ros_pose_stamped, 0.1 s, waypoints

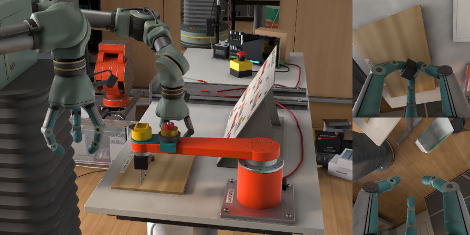R 387 -399 272, 0 0 -100, 24 -97 0, 54, tips 0 -35 147, 30 17 146, -31 17 146. L 522 42 70, 0 0 -100, 98 18 0, 29, tips 0 21 146, 20 -11 146, -20 -11 146. Base. Camera 712 -1335 723, -12 92 -38, 99 13 -1
right_pose: {position: {x: 0.3868, y: -0.3992, z: 0.2716}, orientation: {x: 0.993, y: 0.120, z: -0.001, w: 0.001}}
right_gripper: {position: 0.0538}
right_thumb: {thumb_x: 0.0000, thumb_y: -0.0347, thumb_z: 0.1466}
right_index: {index_x: 0.0303, index_y: 0.0174, index_z: 0.1464}
right_middle: {middle_x: -0.0305, middle_y: 0.0172, middle_z: 0.1463}
left_pose: {position: {x: 0.5220, y: 0.0421, z: 0.0705}, orientation: {x: -0.642, y: -0.767, z: 0.000, w: 0.003}}
left_gripper: {position: 0.0288}
left_thumb: {thumb_x: 0.0000, thumb_y: 0.0214, thumb_z: 0.1462}
left_index: {index_x: 0.0201, index_y: -0.0113, index_z: 0.1460}
left_middle: {middle_x: -0.0198, middle_y: -0.0114, middle_z: 0.1460}
base: {forward: 0.0000, left: 0.0000, turn_left: 0.000}

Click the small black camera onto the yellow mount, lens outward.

right_pose: {position: {x: 0.3867, y: -0.3992, z: 0.2716}, orientation: {x: 0.993, y: 0.120, z: -0.001, w: 0.001}}
right_gripper: {position: 0.0548}
right_thumb: {thumb_x: 0.0000, thumb_y: -0.0352, thumb_z: 0.1466}
right_index: {index_x: 0.0301, index_y: 0.0174, index_z: 0.1464}
right_middle: {middle_x: -0.0309, middle_y: 0.0179, middle_z: 0.1472}
left_pose: {position: {x: 0.5144, y: 0.0257, z: 0.1129}, orientation: {x: -0.763, y: -0.646, z: 0.000, w: 0.004}}
left_gripper: {position: 0.0140}
left_thumb: {thumb_x: 0.0000, thumb_y: 0.0164, thumb_z: 0.1441}
left_index: {index_x: 0.0127, index_y: -0.0074, index_z: 0.1430}
left_middle: {middle_x: -0.0122, middle_y: -0.0074, middle_z: 0.1428}
